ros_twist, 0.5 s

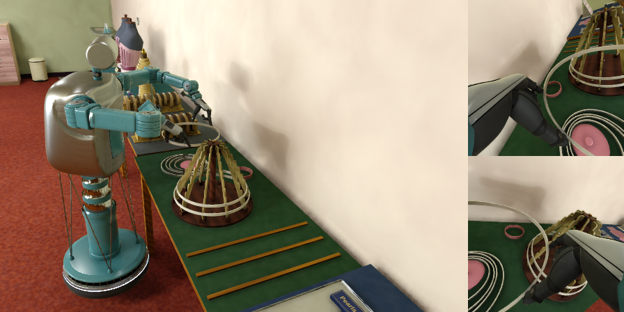R 431 -10 243, 11 32 -94, 94 -34 0, 72, tips 16 -12 122, 15 106 123, 6 43 74. L 529 264 244, -12 -32 -94, -94 34 0, 70, tips 16 10 123, 15 -105 124, 6 -43 75. Base. Camera 658 -1591 950, 3 90 -44, 100 -1 4

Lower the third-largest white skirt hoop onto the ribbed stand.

right_twist: {linear: {x: 0.070, y: -0.155, z: 0.156}, angular: {x: -0.01, y: 0.00, z: 0.08}}
right_gripper: {position: 0.056}
right_thumb: {thumb_x: 0.000, thumb_y: 0.005, thumb_z: 0.000}
right_index: {index_x: -0.001, index_y: -0.012, index_z: 0.002}
right_middle: {middle_x: 0.000, middle_y: 0.000, middle_z: 0.000}
left_twist: {linear: {x: 0.049, y: -0.148, z: 0.156}, angular: {x: 0.00, y: -0.01, z: 0.08}}
left_gripper: {position: 0.066}
left_thumb: {thumb_x: 0.000, thumb_y: 0.000, thumb_z: 0.000}
left_index: {index_x: 0.000, index_y: 0.000, index_z: 0.000}
left_middle: {middle_x: 0.000, middle_y: 0.000, middle_z: 0.000}
cmd_vel: {linear: {x: 0.000, y: 0.000}, angular: {z: 0.000}}
